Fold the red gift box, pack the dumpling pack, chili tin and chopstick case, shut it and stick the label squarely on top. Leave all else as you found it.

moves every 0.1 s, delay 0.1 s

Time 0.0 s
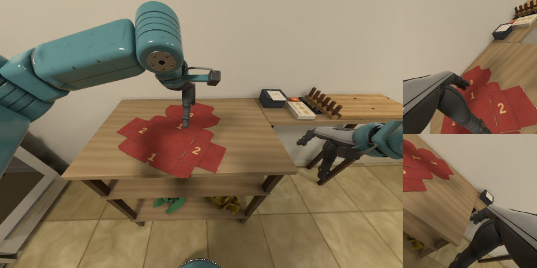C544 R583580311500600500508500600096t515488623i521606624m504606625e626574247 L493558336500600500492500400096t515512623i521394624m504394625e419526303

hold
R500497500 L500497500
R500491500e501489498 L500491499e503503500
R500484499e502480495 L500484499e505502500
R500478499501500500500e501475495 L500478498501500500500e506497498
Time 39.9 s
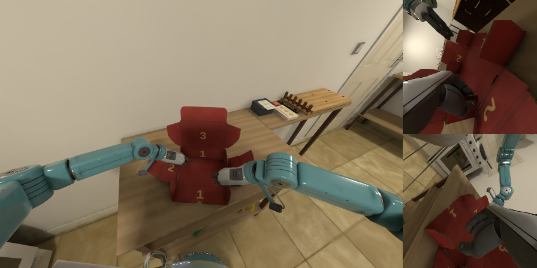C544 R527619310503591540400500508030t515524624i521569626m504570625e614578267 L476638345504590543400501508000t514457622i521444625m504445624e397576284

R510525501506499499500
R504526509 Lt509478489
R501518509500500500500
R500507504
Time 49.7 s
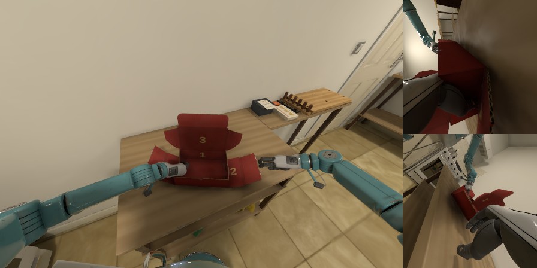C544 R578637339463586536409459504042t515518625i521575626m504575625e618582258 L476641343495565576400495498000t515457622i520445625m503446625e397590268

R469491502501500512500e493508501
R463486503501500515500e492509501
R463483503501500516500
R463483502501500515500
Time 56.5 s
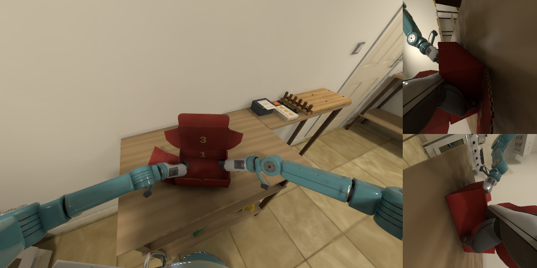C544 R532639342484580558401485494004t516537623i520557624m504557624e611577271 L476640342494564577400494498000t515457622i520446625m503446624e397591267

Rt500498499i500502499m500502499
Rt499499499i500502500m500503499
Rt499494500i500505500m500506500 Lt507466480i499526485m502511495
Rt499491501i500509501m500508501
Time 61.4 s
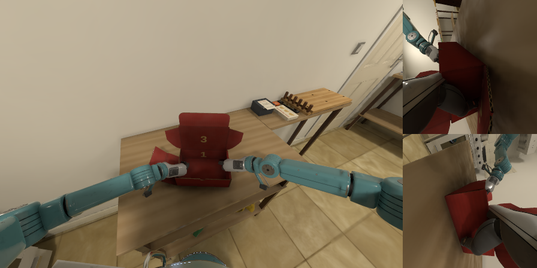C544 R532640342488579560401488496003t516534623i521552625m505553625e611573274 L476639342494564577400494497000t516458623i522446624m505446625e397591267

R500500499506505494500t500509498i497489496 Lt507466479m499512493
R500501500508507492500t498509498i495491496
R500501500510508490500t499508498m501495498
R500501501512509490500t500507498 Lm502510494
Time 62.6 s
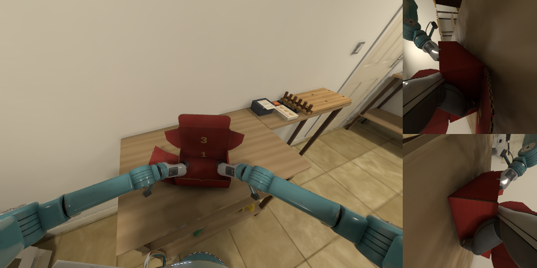C544 R531639342514566574401507513006t516533624i521553626m504554625e604593261 L476639343495563577400494498000t516458623i522446624m503445624e396591268

hold
hold
R501512501
R501514501
hold
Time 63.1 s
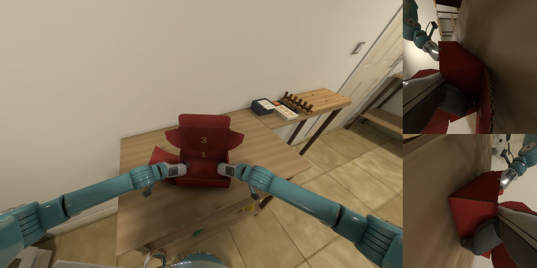C544 R531639342514566574401507513006t516533623i521553626m504554626e604593262 L476639343495564577400494498000t516458623i522446624m503445625e396591268

R501514501
hold
hold
hold
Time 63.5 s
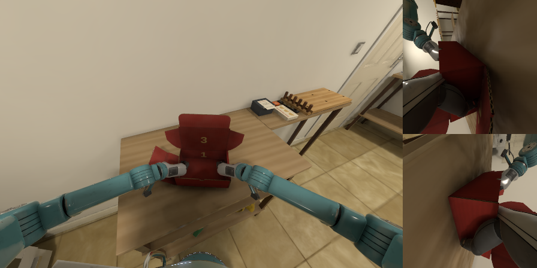C544 R532639342515566574401508513006t516533623i521553626m504554626e604593262 L476639343495564577400494498000t516458623i522446624m503445625e396591268

R501514501506503498500
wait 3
R501510501 L497501501
R501507501 L497499502t506473486i498519491m501508496
R501506501 Lt502490496i499507497m500503498
L498499502t500501500i501500500m500499500
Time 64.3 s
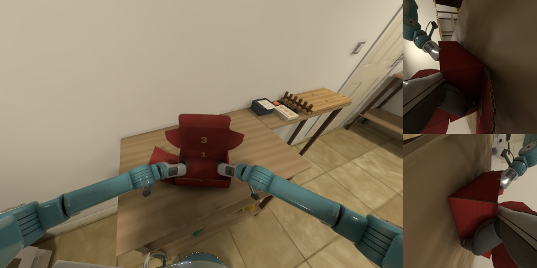C544 R531639341515566574401507513006t516533623i521553626m504554626e604593261 L476639342495564577400494498000t516458623i521446624m503445625e396590268

Lt500501500i501499500m500499500
Lt501501500i501498500m500498500
L499501501t500501500i500498500m500498500
Lt500506500i500494500m500494500
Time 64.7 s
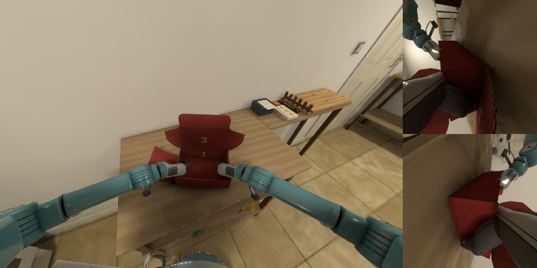C544 R532639342515565574401507514006t516533623i521553626m504554626e604593261 L476639343494563578400494498002t516460623i522444625m503443625e396591267

Lt499510500i499492500m500494500
Lt499508500i499494500m501495500
Lt500507501
L499499500500501499500t500507501i500497500m501497500
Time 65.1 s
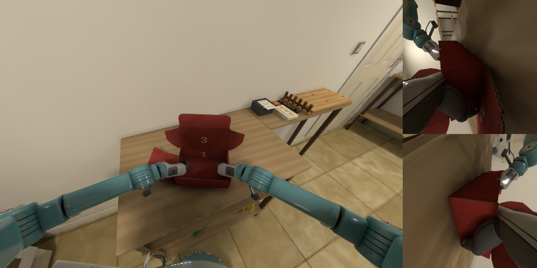C544 R532639342515565574401507514006t516533623i521554626m504554626e604593261 L476639343494563578400494498016t515468623i521436625m504437625e396591267

L499489495497504497500t500514501i500492500m500491500
L498476491493506495500t500518501i500489501m500489501
L497465495488505496500t500510500m500491500
L494460501483502499500t500502500
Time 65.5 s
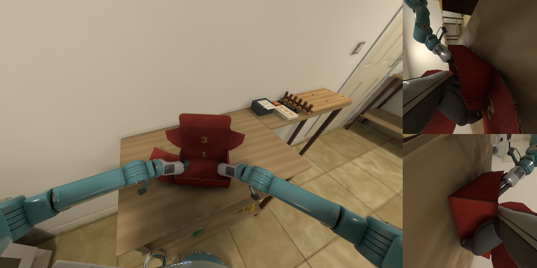C544 R532639342515565574401507514006t516533623i521553626m504554626e604593261 L475632340502568573400499503040t515483624i521428625m504428625e392585269

L483461504481501501500
L471465505481501501500
L459470505483500500500
L452476506485500499500
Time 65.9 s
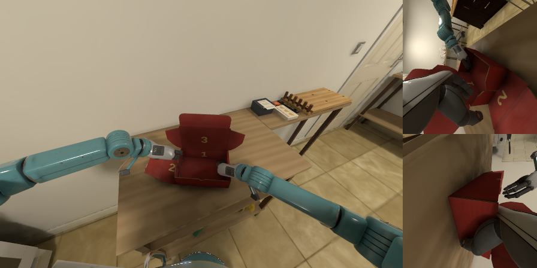C544 R532639342515565574401507514006t516533623i521553626m504554626e604593261 L466616340502585553400499505042t515482624i521425626m504425625e385567277

L448485508487501496500
L446494510490501492500
L446503511492500488500
L449512511494500486500
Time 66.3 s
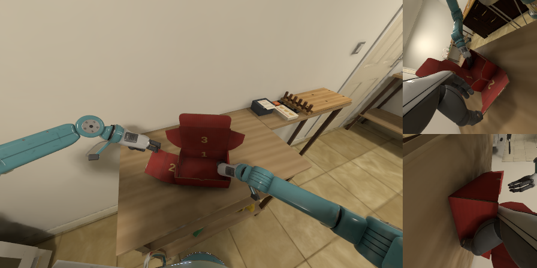C544 R532639342515565574401507514006t516533623i521553626m504554626e604593261 L444611343510592538400509505042t515482624i521425626m504425625e378558271

L461528509496501485500
L476543506498501484500
L488553504499500485500
L494552502499500487500e523533510
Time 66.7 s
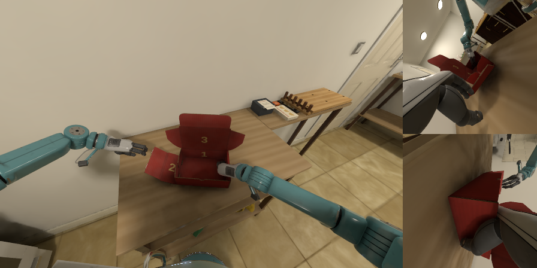C544 R532639342515565574401507514006t516533623i521553626m504554626e604593261 L430625346532589533405532505042t515482624i521425626m504425625e380565268

L498534501500500493500
L499512501500499498500
hold
hold
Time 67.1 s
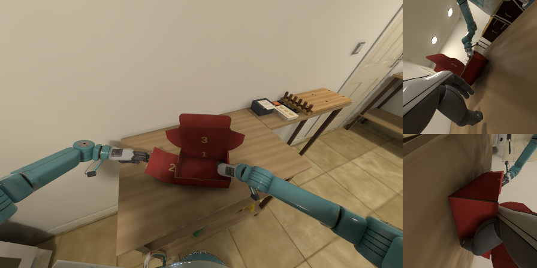C544 R532639342515565574401507514006t516533623i521553626m504554626e604593261 L429636346540586532409541504042t515482624i521425626m504425625e386575272

L500501501
hold
R501507502504502498500 L502500500
R501508502501501498500 L504500500500500498500
R501509502500501498500 L506499499500500497500
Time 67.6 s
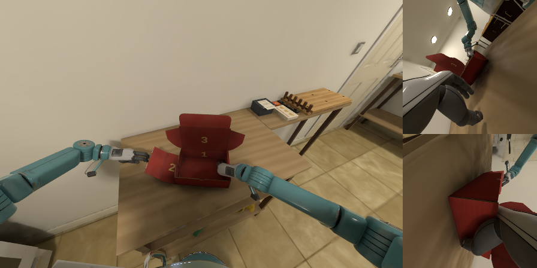C544 R532639342516566574401507514006t516533623i521553626m504554626e604593261 L430636346540586532409541504042t515482624i521425626m504425625e386575271

R500509502499501498500 L507499499500500496500
R500507501500501498500 L506499499500500497500
hold
hold
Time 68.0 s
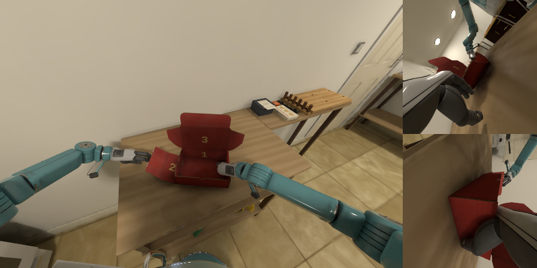C544 R532640342516570570401509513006t515533623i521553626m504553626e604592264 L432636345544584532411545504042t515482624i521425626m504425625e386576271

hold
hold
L500501501
hold
L500501502
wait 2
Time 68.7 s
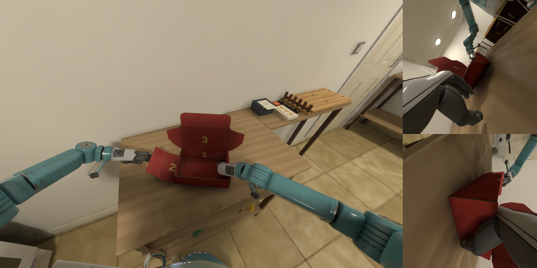C544 R532640342516569570401509513006t515533623i521553626m504553626e604592263 L433636345544584532411545504042t515482624i521425626m504425625e387576271

hold
L514496504499502495500
L529490508499503490500e516515508
L536486506499502487500e516518503
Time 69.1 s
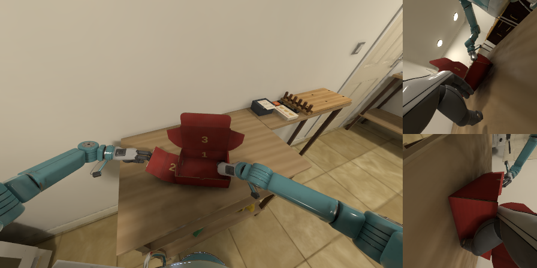C544 R532640342516569570401509513006t515532623i521553625m504553626e604592263 L437634347549582531413550506042t515482624i521425626m504425625e388577272

L535485500499501486500e512517497
L535484498499500486500e511517495
L536486498499500487500e514519494
L537489497499500488500e516519495
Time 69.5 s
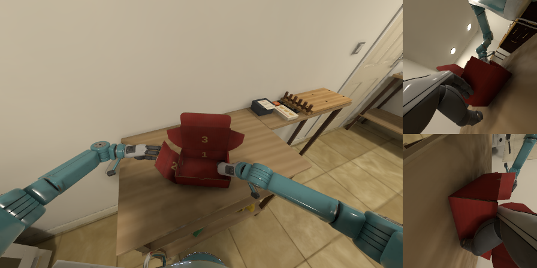C544 R532640342515569570401508513006t515532623i521553625m504553625e604592263 L453627347565571529425566506042t515482624i521425626m504425625e394585272

L538492497499500489500m500499501e518520495
L539496497501498493500e516518494
L539499497503497498500t500499500i500501500
L531502497504497506500t500498500m500502500
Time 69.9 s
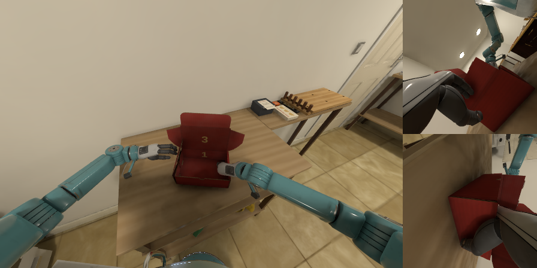C544 R532640342516569570401509513006t515532623i521553625m504553625e604592263 L470624345572562531434575505042t515482624i521426626m504424626e401593270

L522505497504497514500t500497500i500501500m500504499
Rt500507498i500494497m500498498 L515507498506496517500t500496500i500501500m500502499
L509508499507496518500t501491499i500505499m500503499
L506509499507496518500t501488498i500508499m500503499
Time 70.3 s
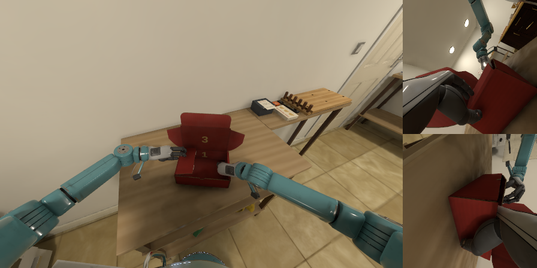C544 R532640342516569570401509514006t515532623i521553625m504553625e604592263 L478626345558572539421561506036t515479624i521428625m504427625e399593269

L505509500507496518500t500501500i501499500m500501500
L505508499507497517500t500505501e488479512
L505509499508498517500t500507501i501496501
L504509499508498517500
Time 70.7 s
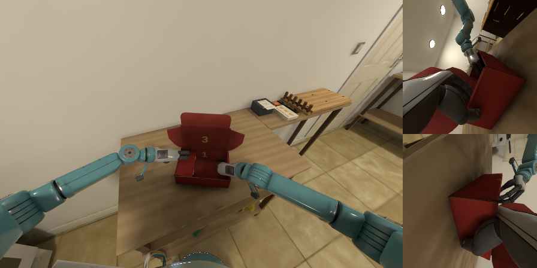C544 R532640342516569570401509514006t515532623i522553625m504554625e604592263 L479629344535579550407537507035t515478624i521428625m504428625e394585272

L503508500509498517500t500501500
L503509501509498517500t500499500
L503510503509498516500t501498500i500502500
L502513505508498514500
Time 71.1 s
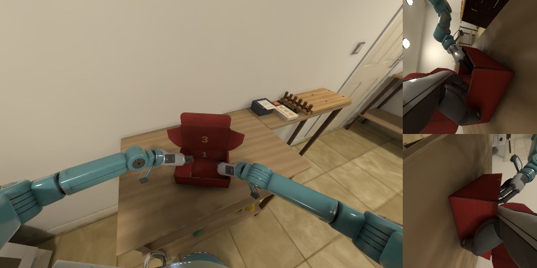C544 R532640342516569570401509514006t515533623i522553625m504554625e604592263 L480632344515578561401512508038t515480624i522426626m504428625e394581276

L501516506505498511500i500503500
L500519504499498508500t500495499i500505499m500501500
L499518503495498505500t501488498i499509498m500503500
L498512502494500502500t502475493i499517495m500507498
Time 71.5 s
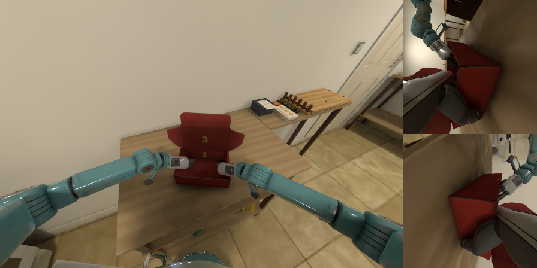C544 R532640342516569570401509514006t515533623i522553625m504554625e604592263 L480638346502577564400498505034t515478624i521429626m504429625e399586276

L498507501496501499500t504464486i499524492m500512496
Ri499493498m500498500 L497503501498502497500t505463484i500524491m500511496
R500506501 L497502500499503496500t505463483i500526490m500510497
L498502499499504496500i499525490m500509497
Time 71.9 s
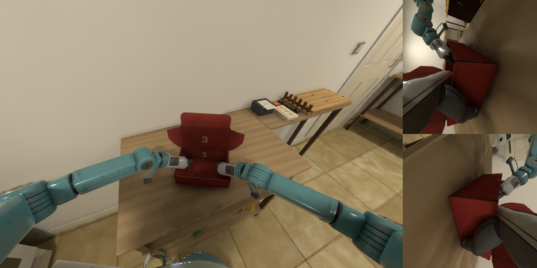C544 R532640342516569570401509514006t515532623i521553625m504554625e604592263 L478640346504580561400500507015t515467622i521437624m504437622e399584278

L500502498499504495500t505467485m500508498
L501500498499504495500t506469485i498516494m500506499
L500500499500505495500
L499500499500505494500t507469484i501517493m501506498
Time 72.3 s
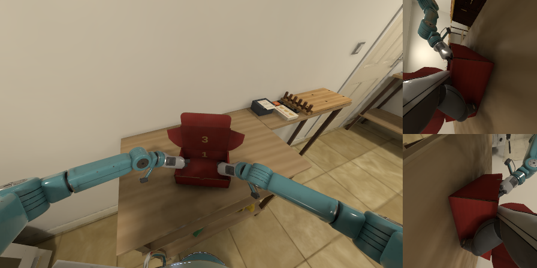C544 R532640342516569570401509514006t515532623i521553625m504553625e604592263 L477640346511580559401505512003t513462621i520444623m504443622e396581278

L499500499500505494500m501506497
L499501499500505494500i498518491m501507496
L498502498500505494500i494516491
hold
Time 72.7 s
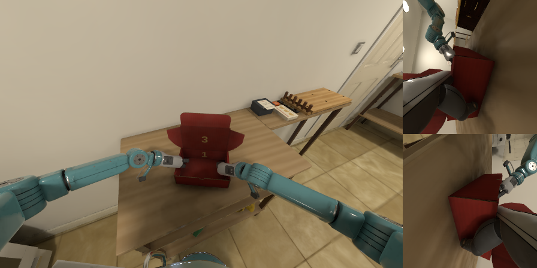C544 R532640342516569570401509514006t515532623i521553625m504553625e604592263 L477639347520579558402513516003t516462622i528445623m505443622e395580279

hold
L500502499t506466482i500522490m500512495
hold
hold
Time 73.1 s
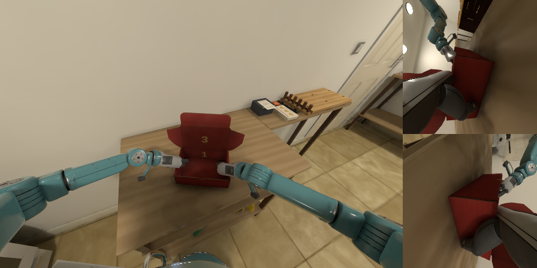C544 R532640342516569570401509514006t515532623i521553625m504553626e604592263 L477640346521580556402514517003t514462622i518444623m505443623e395580278

L500502499
L500502499502501499500t505469484i501520491
L500503499504498502500t504475489i501515494m500509495
L501502498507496505500t503482493i501510496m500507496
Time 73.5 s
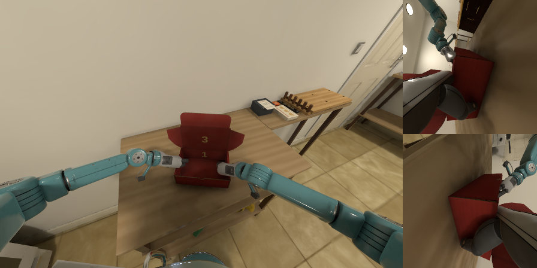C544 R532640342516569570401509514006t515532623i521553625m504553625e604592263 L477639346521579557402514517003t515462622i519444624m504443623e395580278

L502502498508495507500t502486495i501508497m500506496
L503502498509495507500t502489497i500506498m500506497
L503502498511493507500t502490497i500505498m500505497
L503502498513492507500t502491497i500503499m500503498
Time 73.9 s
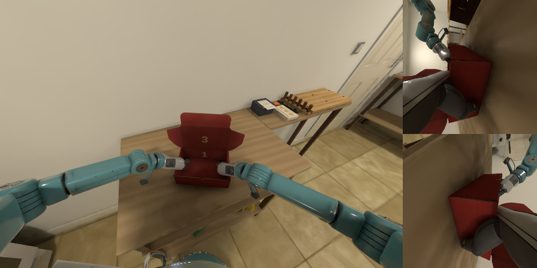C544 R532640342516569570401509514006t515532623i521553625m504553625e604592263 L477639346508575566401502510005t515463623i521444624m504443623e395581277

L502502499514491507500t501491497i500502499m501502499
Rt501508498 L501503499513492506500t501492498i500501500
L501505499509495503500
L500508499t499493498m500502499
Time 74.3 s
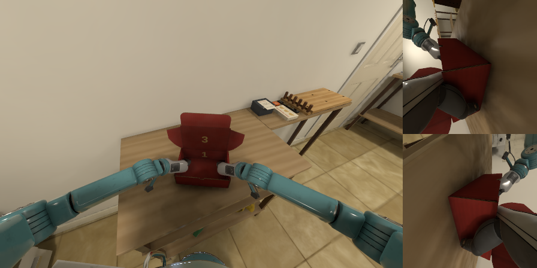C544 R532640342516569570401509514006t515532623i521553625m504553626e604592263 L477639346493564576400492498006t516463624i521443625m505443623e400593269

L501510499504499501500t499494498i500503499
L501511499t500493497i500505498m500500501
hold
hold
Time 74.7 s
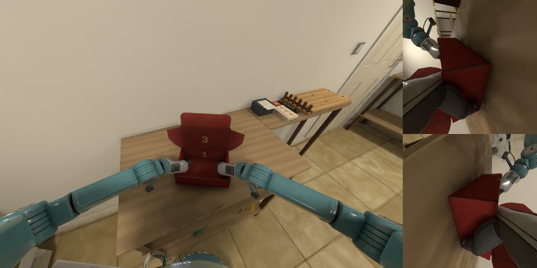C544 R532640342516569570401509514006t516532623i521553625m504553626e604592264 L477639346493565576400492498006t515463623i521443624m505442624e400593269

Li500504499
hold
hold
hold
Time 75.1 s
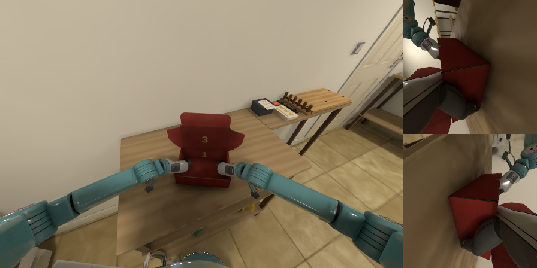C544 R532640342516569570401509514006t516532623i521553625m504553626e604592264 L477639346493565576400492498006t515463623i521443625m505442624e400593269

R500502501 L501504499
R500499501t500506498i499495498m500499499 L501499499t500495499i500503499
R500498501t500502500i500498500m500499500 L501499500t500498500i500501500
Rt500499500i500500499m500501500 L501499499t500501500i500499500m500499500
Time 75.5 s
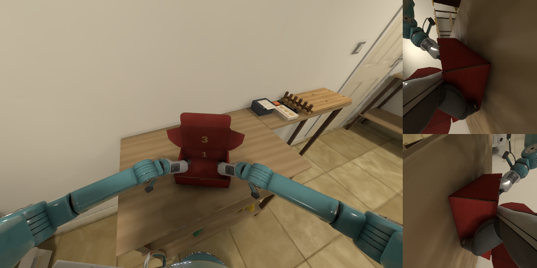C544 R532640342516569571401509514006t516533623i521554626m504554626e604592263 L477639345493565576400492498006t515463623i521442625m505441624e400593268

Rt500498500i500501500 Lt500502500
R500500501500501499500t500498500i500501499m500502499 Lt500502500i500498500m500498500
Rt500497500i500502500m500502500 L501501500t500503500i500498500m500497500
Rt500494500i500507499m500507499 Lt500503500i500497500m500497500
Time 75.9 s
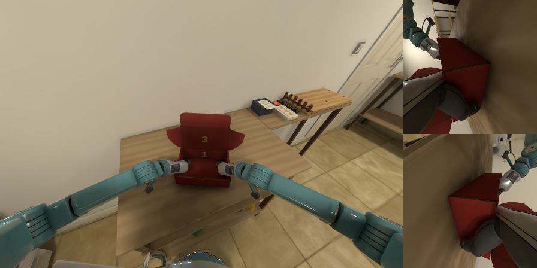C544 R532640342517568571401509514011t515530623i521556626m504556626e604592263 L477638346492563577400492497011t515466623i521440625m505440624e400594267

Rt500492501i500511499m500510500 Lt500503500
Rt500492501i500509500m500508500
Rt500494501i500505500 Lm500499500
R499499500 L501500499
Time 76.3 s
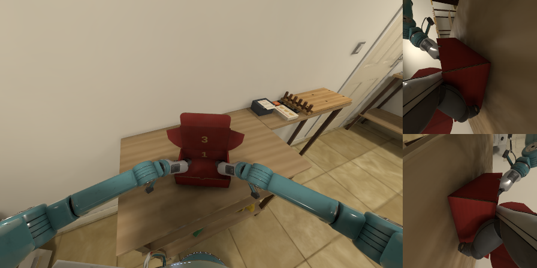C544 R532640342517568571401510514028t515522624i521566625m504565625e604592263 L477638346492562578400491497016t515469623i521438625m505437625e400594267

R499491499i500499500 L501491498
R499481497 L501479497
R499472496t500501500 L501465496
R499467495499501500500t500502500 L500458493
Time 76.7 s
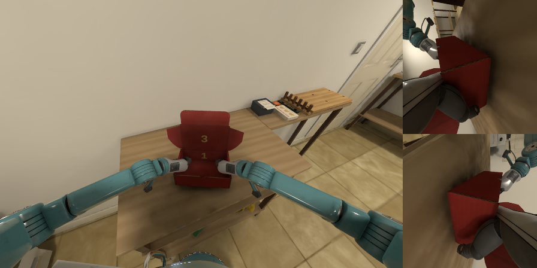C544 R532634341517568571401510514031t515519624i521565625m504566626e605591263 L477633345492562578400491497017t515469623i521438625m505437625e399593267

R501465493497501501500t500503500 L497457488497498499500t501500499
R502467492495502501500t500497500i500506500m500506500 L493461485492496497500t500502500i500496500m500497500
R504471492492502502500t500491500i500511500m500511500 L490474483488494496500t500509500i500490500m500491500
R505477491489503504500t500493500 L487487482486493496500t500515501i500485500m500486500
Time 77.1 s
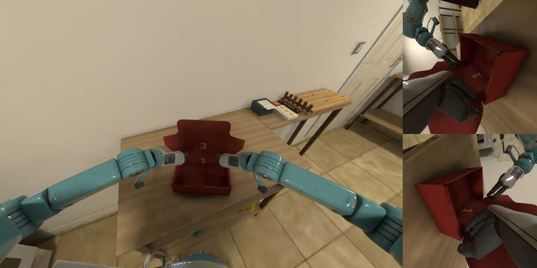C544 R532620338517572567402509515033t515520624i521568625m504568626e608586266 L475616339491568573400494493019t515470623i521436625m505435625e394587269

R505484491486503505500t500497500 L486494481485493495500t500519501i500482500m500482501
R505490491485503505500t500502500 L487494481485493495500t500520501i500481500m500481501
R506492491486503505500 L487495482485492495500t500520500i500481500m500481500
R506494491486503505500 L486495482485492495500t500519500i500481500m500482500
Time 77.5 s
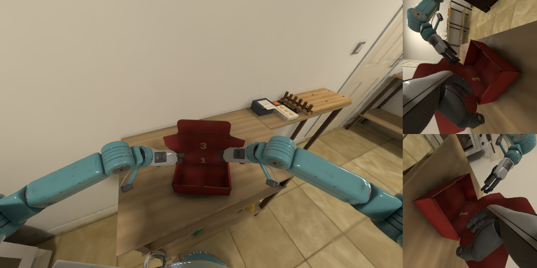C544 R535614333514585551402505518045t515516624i521576625m504577626e611580268 L469613330489583555401498483062t515491624i521414625m505414626e389582268

R506494492486503505500 L486496482484493495500t500518499i500486500m500482500
R506494492486503504500 L486495482484493495500i500491500
R506495492486503504500 L486495482485492495500i500495499
R506495492485503505500 L486496482485492495500
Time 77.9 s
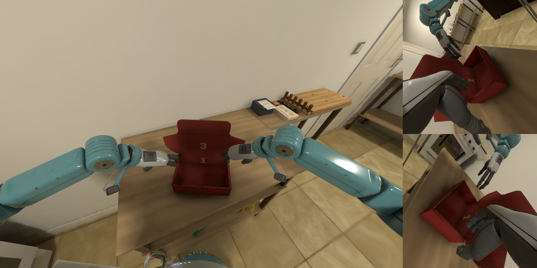C544 R537612329510594531402503522044t515517625i521576625m504577626e613577269 L463611321491594533404501472096t515511623i522396625m504394626e384577265

R506495492485503505500 L486496482485493495500
R506494492486503505500 L486496482485493495500
R506495492486503505500 L485496482485493495500
R506496492487502504500 L486497483485493495500
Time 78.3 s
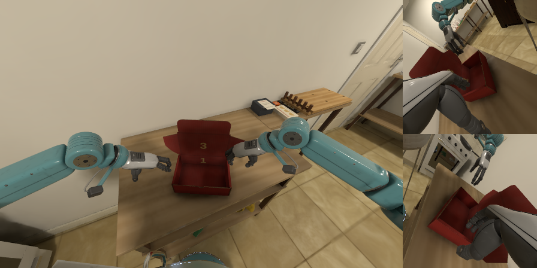C544 R539609324503599510403500526044t515517625i521576625m504577626e614575270 L457610312496599511408501462096t515512623i522394624m504393626e378570260

R504497496492501503500 L492499490490496497500
R501499499497501501500 L497499497
L500500500500500500500
hold
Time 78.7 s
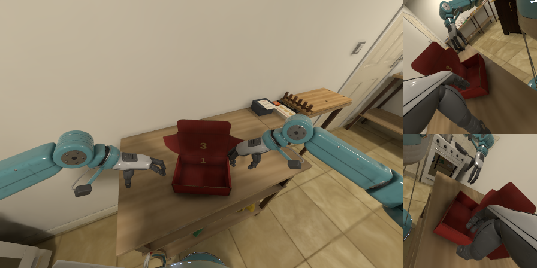C544 R540608322500600500404500528044t515517625i521576625m504577626e614574270 L454609308500600500410500457096t515512623i522394624m504393626e375564257

R500500500
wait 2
B500498501
B501495502
B503491503
